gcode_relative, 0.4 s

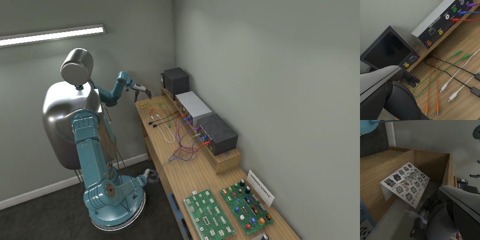R 340 -295 735, 81 -11 -58, 13 99 -1, 0, tips 18 36 106, 19 56 108, 7 44 63. L 415 240 986, 0 0 -100, -100 0 0, 96, tips 15 12 123, 21 -106 124, 4 -106 125. Base. Camera 219 -1002 1743, 29 73 -62, 92 -40 -4

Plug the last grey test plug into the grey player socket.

T1 G91 G1 X1.0 Y-0.6 Z33.2 A2.1 B13.7 C0.5 S0.0
